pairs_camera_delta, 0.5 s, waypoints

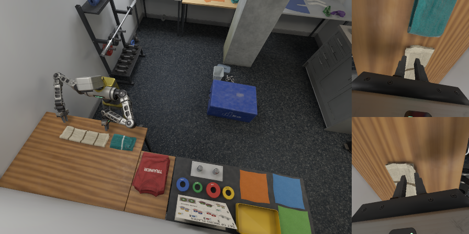R -1171 41 1612, -5 86 51, 17 -49 85, 22. L -714 125 1576, -16 84 52, -9 51 -85, 22. Base. Camera 2361, 2 -48 -87

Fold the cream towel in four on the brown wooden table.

R: position x=+16 y=+21 z=-22 rotation rx=+3.0 ry=-5.2 rz=-3.7 grip=+16 | L: position x=+24 y=+7 z=-16 rotation rx=+1.2 ry=+0.4 rz=+0.9 grip=+12 | base forward=+0 left=+0 turn_left=+0.0
